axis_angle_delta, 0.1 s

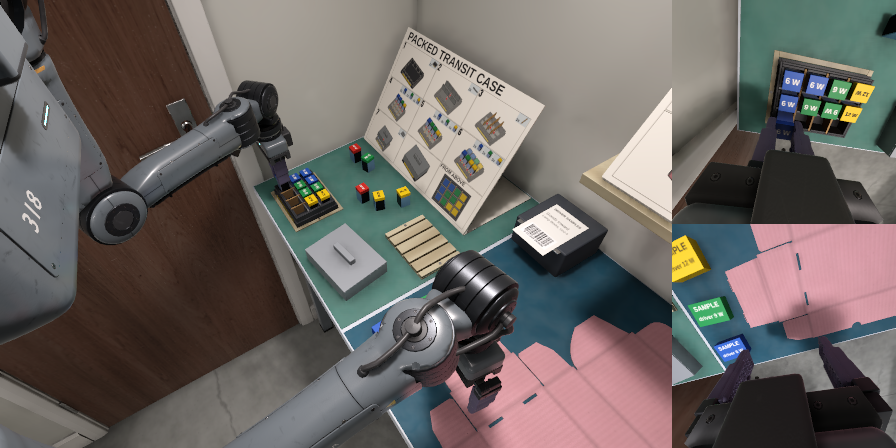R 414 -168 134, 0 0 -100, 0 -100 0, 94. L 315 432 71, 0 0 -100, 11 -99 0, 23. Base. Camera 239 -351 739, 15 64 -75, 92 -37 -13

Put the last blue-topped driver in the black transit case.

right position: 0.0 0.0 0.0
left position: 0.0 0.0 -1.5; rotation: 0.81 0.09 0.58 0.1; gripper: 1.7
base: 0.0 0.0 0.0
